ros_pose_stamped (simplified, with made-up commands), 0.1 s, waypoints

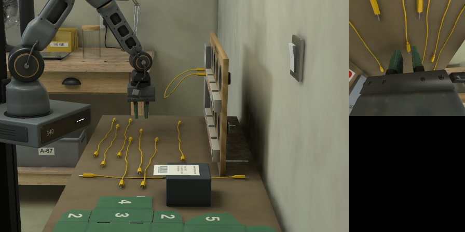R 348 248 74, 0 0 -100, -86 -50 0, 23. Base. Camera 1282 -1488 568, -41 88 -25, 91 42 1
pose: {position: {x: 0.3485, y: 0.2478, z: 0.0745}, orientation: {x: -0.867, y: 0.499, z: -0.002, w: 0.002}}
gripper: {position: 0.0230}
base: {forward: 0.0000, left: 0.0000, turn_left: 0.000}

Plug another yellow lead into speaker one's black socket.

pose: {position: {x: 0.3487, y: 0.2476, z: 0.0704}, orientation: {x: -0.868, y: 0.496, z: -0.005, w: 0.003}}
